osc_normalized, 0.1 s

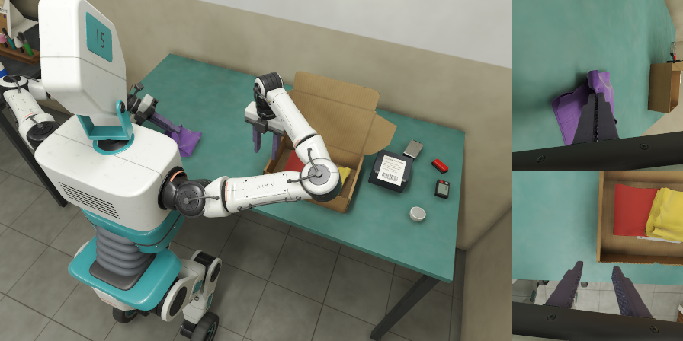R 357 -301 173, 0 0 -100, -10 -100 0, 52. L 426 103 42, 23 -73 -64, 19 -61 77, 3. Base. Camera -360 -579 1018, 58 25 -77, 40 -91 1

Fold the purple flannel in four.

[0.000, 0.000, 0.000, 0.000, 0.000, 0.000, 0.19, -0.006, -0.001, -0.003, 0.000, 0.000, 0.000, 1.00, 0.000, 0.000, 0.000]
